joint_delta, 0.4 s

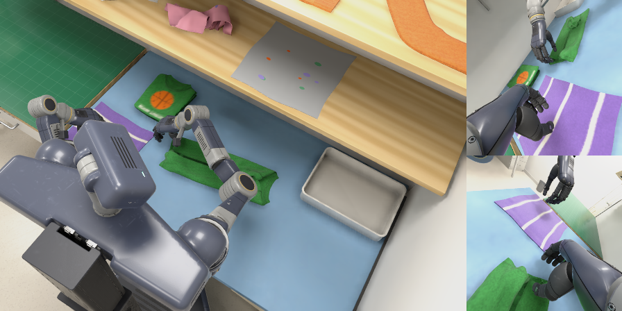R joints -11 62 -63 50 80 -65 -51, 473 187 861, 0 0 -100, -15 99 0, 51, tips 15 14 124, 21 79 125, 4 80 125, -13 80 122, -28 82 110. L joints 76 23 -21 105 51 -115 -63, 335 411 902, 0 0 -100, -83 56 0, 27, tips 15 -26 124, 21 -67 125, 4 -68 125, -12 -68 122, -28 -70 110. Torso joints 580. Base. Camera -202 -395 2224, 47 22 -86, 50 -87 6

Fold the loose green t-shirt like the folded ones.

R477542534406528473434501t500500500i500500500m500500500r500500500l500500500 Lt500500500i500500500r500501500l500500500 B500500500
